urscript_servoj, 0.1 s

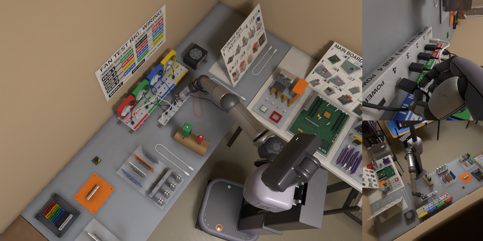R joints 93 35 -17 47 -98 59 9, 572 -441 853, 54 -20 -82, 35 94 0, 1, tips 14 29 91, 15 48 92, 5 37 62, -8 34 55. Torso joints 826. Base. Camera 398 313 2443, 7 -36 -93, -95 -30 5
servoj([1.6225, 0.6096, -0.3011, 0.8193, -1.7047, 1.0349, 0.1557])
rq_move(251)
set_thumb([0.014, 0.029, 0.091])
set_index([0.015, 0.048, 0.092])
set_middle([0.005, 0.037, 0.062])
set_ring([-0.008, 0.034, 0.055])
set_torso([0.826])
set_base([0.000, 0.000, 0.0000])

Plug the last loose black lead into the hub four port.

servoj([1.6107, 0.6117, -0.2975, 0.8060, -1.7043, 1.0403, 0.1633])
rq_move(254)
set_thumb([0.015, 0.036, 0.087])
set_index([0.017, 0.039, 0.087])
set_middle([0.005, 0.037, 0.060])
set_ring([-0.008, 0.034, 0.053])
set_base([0.000, 0.000, -0.0004])
